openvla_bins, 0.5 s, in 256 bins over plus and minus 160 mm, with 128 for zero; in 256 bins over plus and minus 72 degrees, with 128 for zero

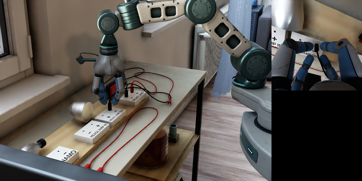R -87 26 1258, 0 93 37, 76 -24 61, 29, tips 0 -24 157, 24 0 157, 0 24 157, -24 0 157. Base. Camera 576, 0 -93 -37

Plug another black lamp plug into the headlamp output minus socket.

151 87 127 128 115 124 45 128 128 128 128 128 128 128 128 128 128 128 128 128 128 128
